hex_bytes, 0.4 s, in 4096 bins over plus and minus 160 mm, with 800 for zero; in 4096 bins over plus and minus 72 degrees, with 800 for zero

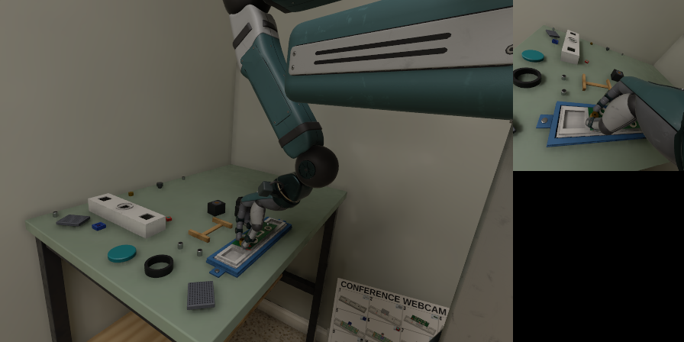R -7 296 513, -27 96 -13, -49 -2 87, 7, tips 17 30 124, 15 61 125, 7 44 71. Base. Camera 1133, 2 26 96, 100 -8 0

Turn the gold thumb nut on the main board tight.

81E7F5804804500358EA68008008008008008008008008007FF800801
